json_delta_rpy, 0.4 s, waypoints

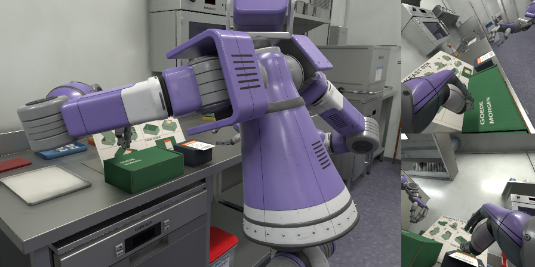R 343 -240 1028, 77 52 -37, 42 1 91, 27, tips 15 26 125, 21 68 125, 4 68 125, -12 68 122. L 482 78 1037, 6 -17 -98, -34 92 -18, 0, tips 15 -41 124, 21 -52 126, 4 -50 125, -13 -51 121. Base. Camera -368 671 1344, 64 -73 -26, -75 -66 1

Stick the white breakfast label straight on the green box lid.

{"right": {"position": {"x": 11.4, "y": 0.8, "z": -48.0}, "rotation": {"roll": 0.1, "pitch": 0.1, "yaw": 0.0}, "grip": 0.26, "thumb": {"thumb_x": 0.0, "thumb_y": 2.0, "thumb_z": 0.0}, "index": {"index_x": 0.0, "index_y": -1.0, "index_z": 0.0}, "middle": {"middle_x": 0.0, "middle_y": -0.1, "middle_z": 0.0}, "ring": {"ring_x": 0.0, "ring_y": -2.0, "ring_z": 0.0}}, "left": {"position": {"x": 0.1, "y": -0.1, "z": -0.3}, "rotation": {"roll": 0.0, "pitch": 0.1, "yaw": 0.0}, "thumb": {"thumb_x": 0.2, "thumb_y": -2.2, "thumb_z": -1.0}, "index": {"index_x": -0.3, "index_y": 2.4, "index_z": -0.8}, "middle": {"middle_x": 0.0, "middle_y": 0.6, "middle_z": -0.2}, "ring": {"ring_x": 0.0, "ring_y": 0.1, "ring_z": 0.0}}}
